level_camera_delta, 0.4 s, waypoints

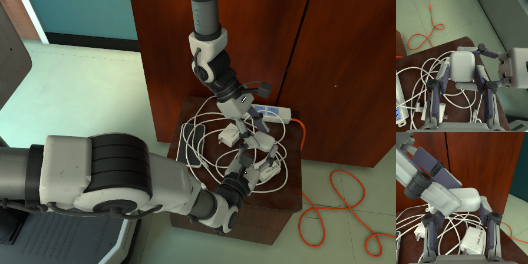R 163 618 431, 54 0 84, 84 1 -54, 53. L 151 591 442, 56 74 -37, -55 0 -84, 44. Camera 1176, 0 79 61, 100 0 0

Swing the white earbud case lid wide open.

R500500500500500500491 L503486498499500500498
